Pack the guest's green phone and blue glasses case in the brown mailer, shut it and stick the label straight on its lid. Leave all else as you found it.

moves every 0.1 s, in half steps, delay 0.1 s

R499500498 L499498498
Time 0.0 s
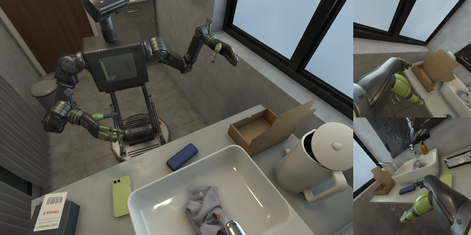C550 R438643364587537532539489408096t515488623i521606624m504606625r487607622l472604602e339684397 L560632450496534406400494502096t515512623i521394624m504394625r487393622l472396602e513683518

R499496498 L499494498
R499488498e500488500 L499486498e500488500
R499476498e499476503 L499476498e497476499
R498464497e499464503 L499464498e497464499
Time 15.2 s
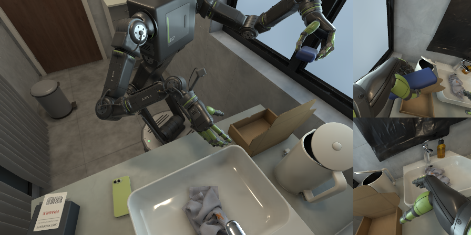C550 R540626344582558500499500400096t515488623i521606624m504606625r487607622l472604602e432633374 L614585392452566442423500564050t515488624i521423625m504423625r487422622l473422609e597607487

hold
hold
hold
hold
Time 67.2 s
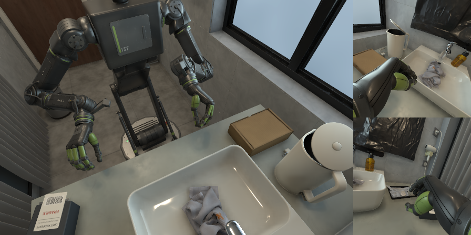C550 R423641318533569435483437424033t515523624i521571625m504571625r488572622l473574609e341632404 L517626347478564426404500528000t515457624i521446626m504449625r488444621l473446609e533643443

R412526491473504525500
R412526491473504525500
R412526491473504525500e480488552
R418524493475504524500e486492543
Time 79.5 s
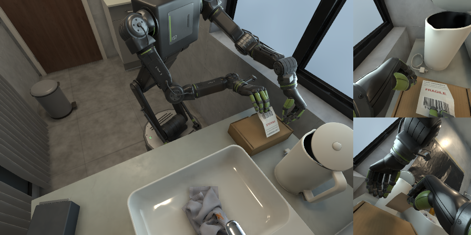C550 R592643376533544417514410458000t515539624i521549625m505551626r488547622l473549609e496646411 L613651368472590466415492551000t515457624i521446626m504449625r488444621l473446609e589621472

R495526503e512492499
R494524506503502501500e507492496
R492524510507502503500e504494492 L493500500
R490524514509500503500t502513495e503494491 L478506493
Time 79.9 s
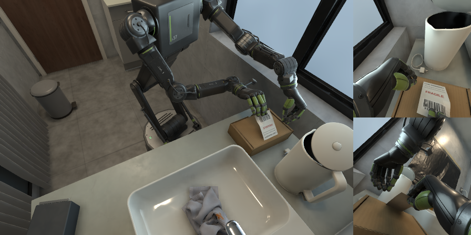C550 R591650377531546417513411456000t515539624i521549625m505551626r488547622l473549609e497645410 L613651368472590466415492551000t515457624i521446626m504449625r488444621l473446609e589621472

R491524516508500502500e503494491 L462510487502502499500
R492524513507500503500e506492491 L453514481
R491526511508500504500e504494492 L453516481
R492526510508500504500e506492494 L454514482
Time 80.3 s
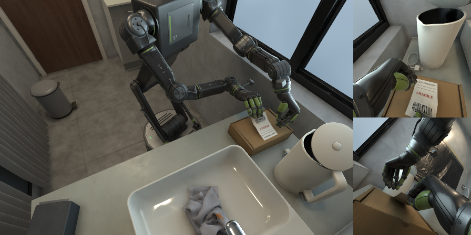C550 R590656380530551420515414451000t515539624i521549625m505551626r488547622l473549609e498644408 L604654364472590467415492552000t515457624i521446626m504449625r488444621l473446609e585623469

R495526511507500503500e508492494 L457516483
R496514508e507494496 L468516488500502500500
Rm500496498r501497499 L481518493
L491520497
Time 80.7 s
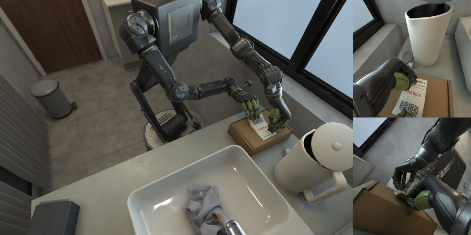C550 R589660381529554421516416448000t515539624i521549625m505551626r488548622l473549609e498643407 L598658361471590467415492553000t515457624i521446626m504449625r488444621l473446609e582625467

R498498501 L496522501
L498522504
L498524504r499498501
L496524505
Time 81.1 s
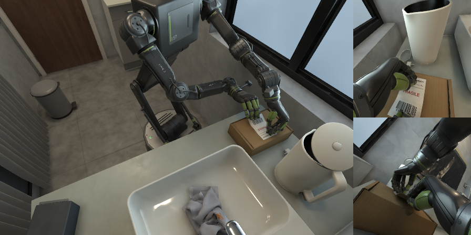C550 R589660381529554421516416448000t515539624i521549625m504551625r488547622l473549609e498643407 L598661361472590466416494553000t515457624i521446626m504449625r488446619l473446609e581626466

Lr499496502
Lr499495503
hold
Rt502510497i499494498m500497499r500498499 Lr499494503
Rt501503499i500498499m500499500r500499500
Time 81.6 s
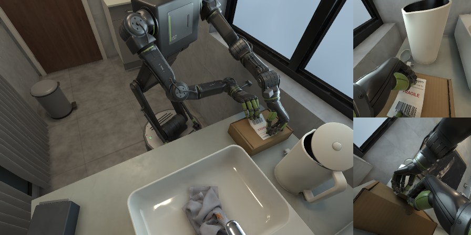C550 R589660381529554421516416448000t515539624i521549625m504551625r488547622l473549609e498643407 L598661361472590467416494553000t515457624i521446626m504450625r488446618l473446609e581626466

Rt500499500i500501500m500501500r500501500l500501500
Rt500497500i500506501m500504500r500504500l500504500 Lr499494503
Rt500495500i500508501m500506500r500506500l499505500 L497520507
Rt500483500i500518500m500516500r500519501l499520501
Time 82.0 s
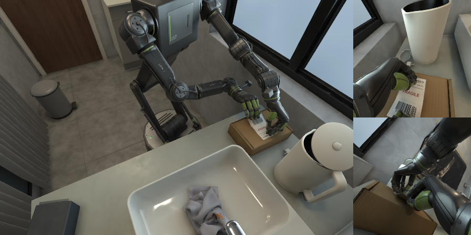C550 R589660381529554421516416448001t515536624i521553626m504553626r488549622l473551609e498643407 L598661361472590467416494553000t515457624i521446626m504450625r488446618l473446609e581626466

Rt500482500r500515500l500517500
Rt500483499m500510500r500514499l501513499
Rt499488499m500504500r500507499l501506499 Lr499493504
Rt499489500
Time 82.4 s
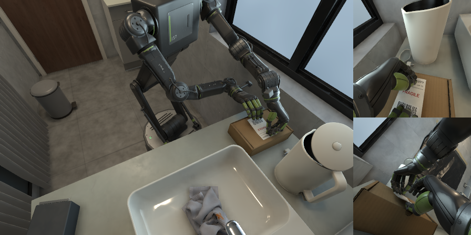C550 R589659381529554421516416448030t516523623i522569625m504568626r488567622l473570609e499643407 L598661360472590467416494553000t515457624i521446626m504450624r488446618l473446609e581626466

Rt499489500
hold
Rt499490501
R499500506
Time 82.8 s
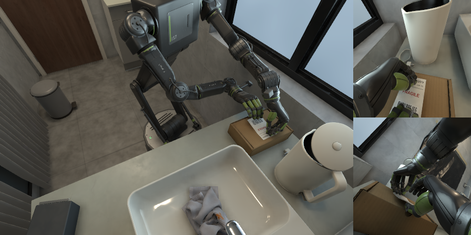C550 R589659381530554421515416449033t515521623i522569625m504569626r488570622l473572609e499643407 L598661361472590467416494553000t515457624i521446626m504450625r488446618l473446609e581626466

R498498501t499491502e504494492
R500498500e507490488
R500496500e505490489
R498496501t499494501e503490491
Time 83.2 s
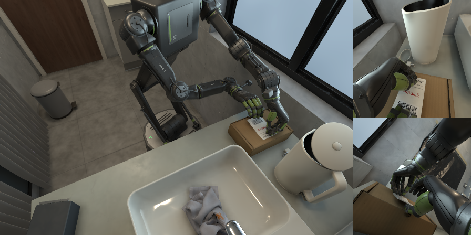C550 R589658381530554421516416448036t515518624i522569625m504569626r488570622l473572609e500641405 L598661361472590467416494553000t515457624i521446626m504450625r488446618l473446609e581626466

R497496502t499496501e503490491
R494496509t500497501e503494493
R491498518t500499501e502498496
R488500522t500501500e501500502
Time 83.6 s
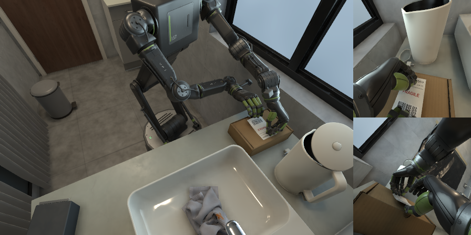C550 R589658383530554421516416448038t514516625i522569625m504569626r488570622l473572609e500640404 L598661361472590467416494553000t515457624i521446626m504450625r488446618l473446609e581626466

R488500522t500501500
Rt500502500
R498498504t500506500
Rt500507499
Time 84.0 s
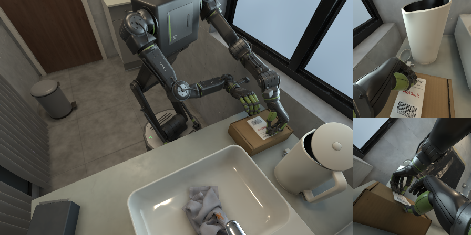C550 R587658386529554421516416448036t515518625i522569625m504569626r488570622l473572609e500640405 L598661361472590467416494553000t515457624i521446626m504450625r488446618l473446609e581626466

hold
hold
hold
hold
R501500502
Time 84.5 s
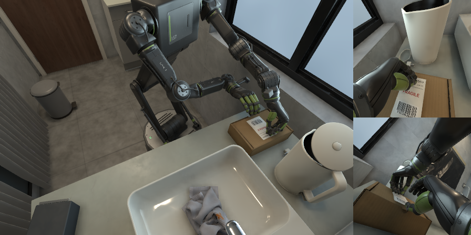C550 R587658386529554421516416448029t515525624i522569625m504569626r488570622l473572609e500640405 L598661361472590467416494553000t515457624i521446626m504450625r488446618l473446609e581626466

hold
hold
hold
R481490529502500499500t500488500i499512500m500512500r500511500l499512500
R464482553504500495500t500477500i499523500m500523500r500518501l500520499 L497520509
